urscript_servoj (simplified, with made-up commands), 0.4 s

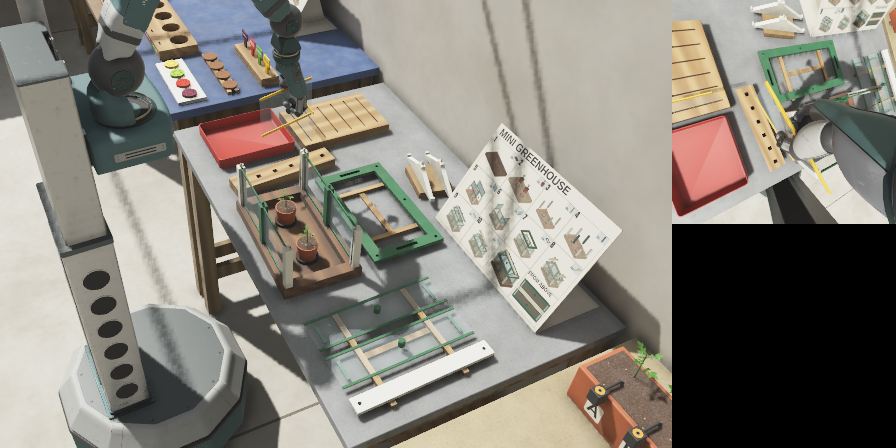R joints 1 21 124 35 61, 449 29 254, -28 53 -80, 38 -70 -60, 0, tips 24 62 114, 22 69 93, 5 68 100. Torso joints 768. Base. Camera -181 -1346 1233, 38 63 -68, 88 -47 5
servoj([0.0202, 0.3619, 2.1625, 0.6141, 1.0582])
rq_move(255)
set_thumb([0.024, 0.062, 0.114])
set_index([0.022, 0.069, 0.093])
set_middle([0.005, 0.068, 0.100])
set_torso([0.768])
set_base([0.000, 0.000, 0.0000])

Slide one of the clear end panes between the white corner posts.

servoj([0.1983, 0.2412, 2.3456, 0.5599, 1.3050])
set_thumb([0.026, 0.070, 0.108])
set_index([0.022, 0.068, 0.093])
set_middle([0.005, 0.066, 0.100])
set_base([0.000, 0.000, 0.0006])
